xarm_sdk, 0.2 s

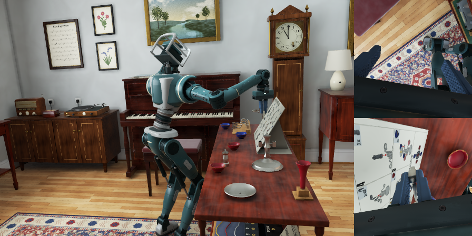R 281 -614 237, 1 0 -100, -93 36 -1, 13. L 299 379 244, 0 -1 -100, -6 -100 1, 110. Base. Camera -1035 -1795 592, 51 83 -21, 84 -54 -6
right.set_servo_cartesian([280.7, -613.6, 236.7, -179.5, 0.2, -110.9])
right.set_gripper_position(100)
left.set_servo_cartesian([298.7, 379.3, 244.0, 179.4, 0.2, -3.3])
left.set_gripper_position(850)
base.move(0.0, 0.0, 0.0)

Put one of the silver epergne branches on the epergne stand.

right.set_servo_cartesian([237.1, -660.9, 232.7, -179.9, 0.0, -118.4])
right.set_gripper_position(4)
left.set_servo_cartesian([298.8, 379.4, 243.9, 179.4, 0.2, -3.3])
base.move(0.1, 0.1, 0.0)
